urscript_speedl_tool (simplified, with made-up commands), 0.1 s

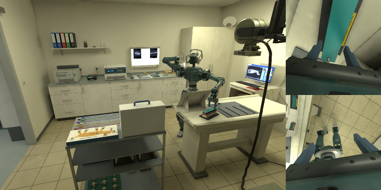R 496 447 2244, 0 100 0, -77 0 64, 110. L 833 767 1670, -1 100 -1, -59 0 81, 61. Base. Camera 876, 0 34 94, 100 1 0

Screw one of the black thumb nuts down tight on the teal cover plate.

right: speedl(in_tool([0.000, 0.000, 0.000, 0.00, 0.00, 0.00]), a=5)
right: rq_move(0)
left: speedl(in_tool([-0.197, 0.016, -0.014, -0.02, 0.02, -0.68]), a=5)
left: rq_move(153)
set_base([0.000, 0.000, 0.00])
